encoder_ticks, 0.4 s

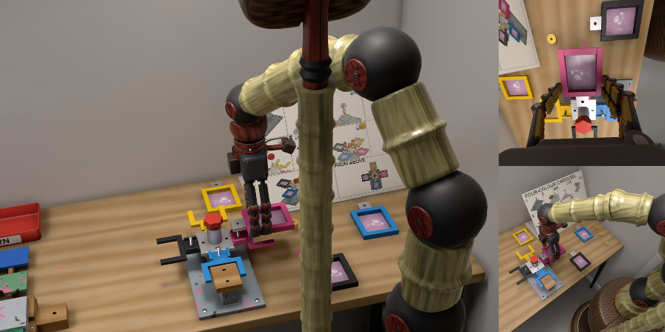R joints -29 -5 32 98 -2 53 -66, 461 233 116, 2 -2 -100, -99 -11 -2, 84. Torso joints 121. Camera -799 341 1059, 84 -7 -54, -11 -99 -5
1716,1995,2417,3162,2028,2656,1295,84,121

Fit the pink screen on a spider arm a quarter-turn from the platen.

1716,1999,2425,3166,2027,2641,1296,75,121
